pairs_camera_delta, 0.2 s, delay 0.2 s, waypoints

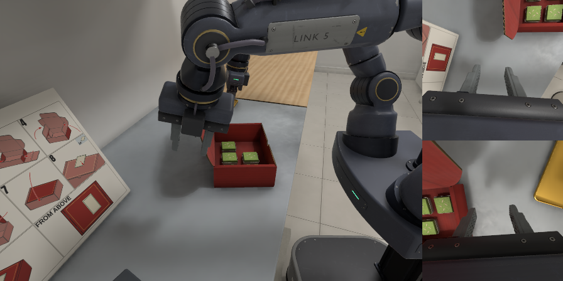R 58 -121 891, -16 84 52, 0 -52 85, 57. L -39 9 490, -16 64 75, 98 19 5, 42. Base. Camera 468, -2 -85 -53

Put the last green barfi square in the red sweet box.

R: position x=-21 y=-43 z=+83 rotation rx=+0.1 ry=-0.2 rz=-0.5 | L: position x=+0 y=+0 z=+0 | base forward=+0 left=-1 turn_left=+0.0
